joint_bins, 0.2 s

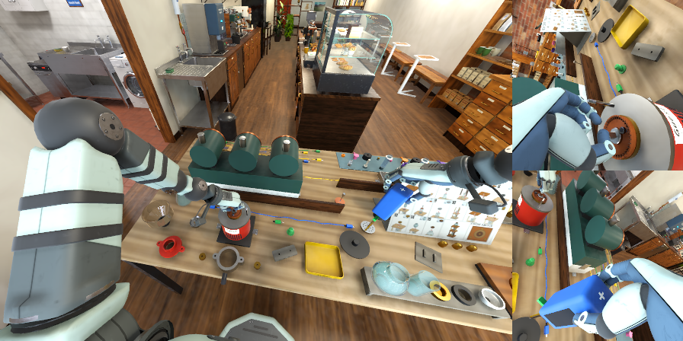R joints 170 50 11 107 28 -37 -77, 470 -304 1201, 1 -1 -100, 70 71 0, 35, tips 13 16 104, 20 64 105, 6 64 105, -8 32 49. L joints 132 16 -2 116 -26 1 -85, 476 164 989, 19 8 -98, -35 94 1, 3, tips 15 -28 90, 15 -51 91, 5 -37 63, -8 -33 56. Torso joints 828. Base. Head 10 45. Camera 135 13 1564, 69 12 -71, 17 -98 0

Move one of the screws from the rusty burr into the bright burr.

127 128 129 129 128 129 129 65 128 128 128 128 128 128 128 128 128 128 128 128 128 129 127 127 128 127 127 9 128 128 128 128 128 128 128 128 128 128 128 128 128 128 128 128 128 128
